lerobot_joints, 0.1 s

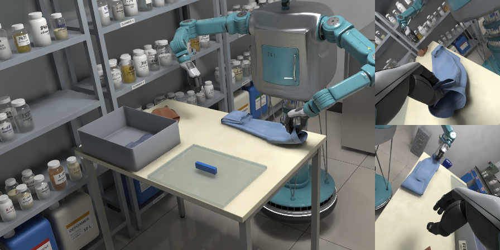R joints 80 75 -75 110 105 -63 -39, 433 -301 164, -3 -8 -100, 35 93 -9, 33, tips 15 23 124, 21 71 125, 4 71 126. L joints 67 60 -79 92 120 -57 -78, 443 236 59, 0 -15 -99, 1 99 -15, 0, tips 16 -41 122, 21 -57 125, 4 -55 124. Torso joints 300. Base. Camera 1941 1020 953, -66 -61 -44, -63 76 -12
{"right_j1.pos": 80.0, "right_j2.pos": 74.6, "right_j3.pos": -75.5, "right_j4.pos": 109.8, "right_j5.pos": 104.6, "right_j6.pos": -63.4, "right_j7.pos": -39.4, "right_grip.pos": 35, "right_thumb_x.pos": 14.5, "right_thumb_y.pos": 22.7, "right_thumb_z.pos": 124.0, "right_index_x.pos": 21.1, "right_index_y.pos": 71.0, "right_index_z.pos": 125.5, "right_middle_x.pos": 3.9, "right_middle_y.pos": 70.8, "right_middle_z.pos": 125.6, "left_j1.pos": 66.9, "left_j2.pos": 60.4, "left_j3.pos": -78.6, "left_j4.pos": 92.5, "left_j5.pos": 120.3, "left_j6.pos": -57.1, "left_j7.pos": -77.8, "left_grip.pos": 0, "left_thumb_x.pos": 16.0, "left_thumb_y.pos": -40.9, "left_thumb_z.pos": 122.4, "left_index_x.pos": 20.7, "left_index_y.pos": -56.8, "left_index_z.pos": 124.9, "left_middle_x.pos": 4.2, "left_middle_y.pos": -55.0, "left_middle_z.pos": 124.2, "t1.pos": 299.6, "forward.pos": 0.0, "left.pos": 0.0, "turn_left.pos": 0.0}

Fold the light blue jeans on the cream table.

{"right_j1.pos": 79.9, "right_j2.pos": 74.5, "right_j3.pos": -75.5, "right_j4.pos": 109.8, "right_j5.pos": 104.6, "right_j6.pos": -63.3, "right_j7.pos": -39.5, "right_grip.pos": 35, "right_thumb_x.pos": 14.7, "right_thumb_y.pos": 22.4, "right_thumb_z.pos": 124.0, "right_index_x.pos": 21.0, "right_index_y.pos": 70.3, "right_index_z.pos": 125.4, "right_middle_x.pos": 4.0, "right_middle_y.pos": 70.9, "right_middle_z.pos": 125.5, "left_j1.pos": 74.0, "left_j2.pos": 60.6, "left_j3.pos": -81.8, "left_j4.pos": 98.4, "left_j5.pos": 115.4, "left_j6.pos": -57.8, "left_j7.pos": -67.3, "left_grip.pos": 0, "left_thumb_x.pos": 18.8, "left_thumb_y.pos": -65.0, "left_thumb_z.pos": 111.4, "left_index_x.pos": 19.6, "left_index_y.pos": -38.8, "left_index_z.pos": 116.7, "left_middle_x.pos": 4.6, "left_middle_y.pos": -47.5, "left_middle_z.pos": 120.5, "t1.pos": 300.4, "forward.pos": 0.0, "left.pos": 0.2, "turn_left.pos": 0.0}
